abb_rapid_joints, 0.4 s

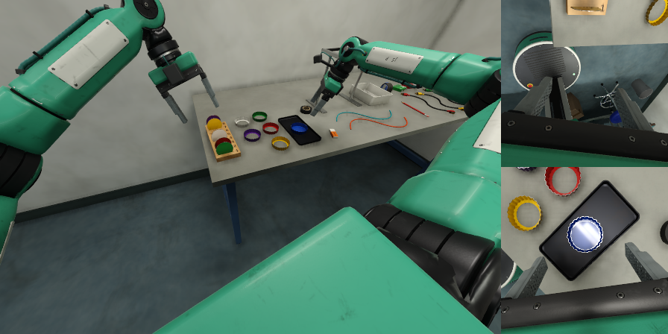R joints -28 106 27 82 -60 74 -48, 569 -604 132, 25 26 -93, 72 -70 0, 110. L joints 96 -1 -67 64 111 -106 57, 559 -132 241, -34 -25 -91, -24 -91 34, 88. Torso joints 475. Camera 124 -43 466, 59 -34 -73, -50 -87 0
T_ROB_R: MoveAbsJ [-28.4,105.8,26.5,82.3,-60.4,74.4,-48.4], vmax, fine, tool0;
T_ROB_R: g_MoveTo 110.0;
T_ROB_L: MoveAbsJ [96.5,-1.1,-67.2,64.1,111.1,-106.0,56.7], vmax, fine, tool0;
T_ROB_L: g_MoveTo 88.0;
Set_torso [474.7];

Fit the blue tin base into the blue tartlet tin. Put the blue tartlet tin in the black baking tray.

Stop;
